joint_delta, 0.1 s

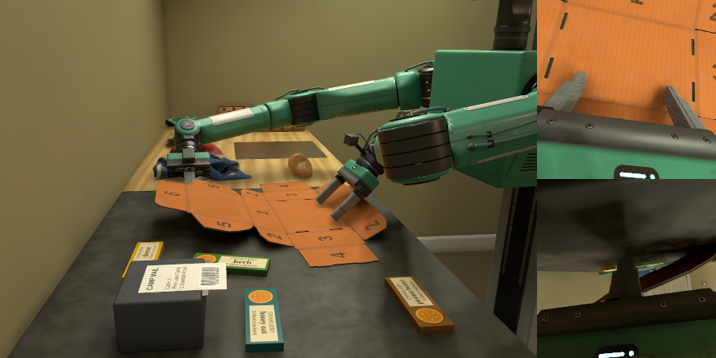R joints 78 25 -84 42 140 -71 93, 794 -142 28, 2 84 -55, -100 2 0, 0. L joints 84 15 -105 128 34 -100 114, 475 -7 18, 72 0 -70, 0 -100 0, 103. Torso joints 515. Base. Camera 824 958 382, -20 -94 -28, -98 20 0

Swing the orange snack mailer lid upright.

R469488564496514495488500 L492504495490504516496500 T498 B500500500
